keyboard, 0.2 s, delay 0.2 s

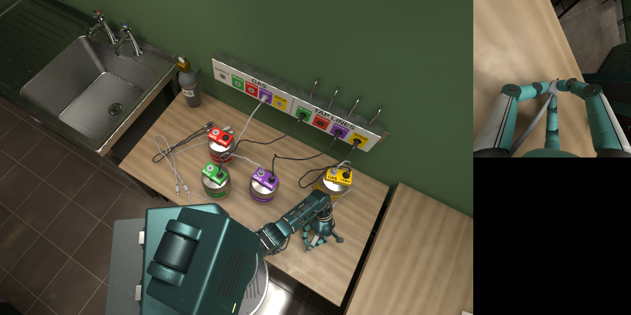R 281 1248 142, -35 72 -60, -93 -35 13, 14, tips 0 -15 150, 15 9 150, -12 7 150. Base. Camera 1293, -2 91 41, 100 2 0

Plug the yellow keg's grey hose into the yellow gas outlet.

> d31 r19 w2 i2 e2 l3 x14 thumb 0 1 -1 index -2 -1 -2 middle 1 -1 -2
